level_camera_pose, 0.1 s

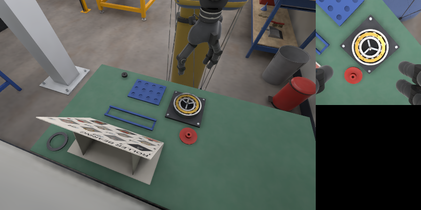R 150 395 453, 1 100 -1, 92 0 39, 97, tips 0 -65 177, 15 55 178, -15 55 178. Base. Camera 707, 0 83 56, 100 0 0
R537599363501600499592500539097t500500500i500500500m500500500 B500500500

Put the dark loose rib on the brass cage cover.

R529590361500600500589500546086t500509500i500496500m500496500
